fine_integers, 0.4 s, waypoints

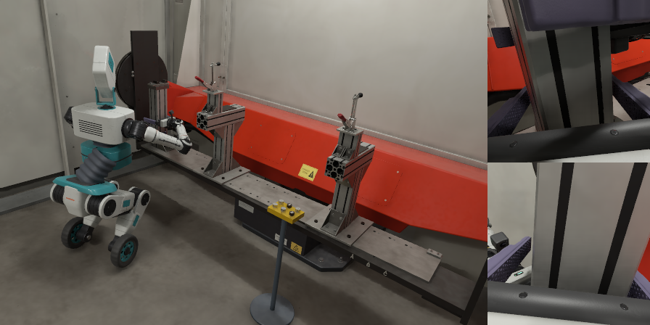R 567 42 223, 16 99 0, 99 -16 0, 128. L 590 -30 132, 71 -71 2, -71 -71 0, 128. Base. Camera -1538 -1502 1043, 85 33 -41, 39 -92 7
56672,4224,22265,-13289,-11277,-13289,12800,59023,-3009,13167,17386,-7221,17767,12800,0,0,0

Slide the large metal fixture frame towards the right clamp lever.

53641,5299,23358,-12575,-11794,-13190,12800,56118,-4921,14181,16922,-7753,17685,12800,49,0,0
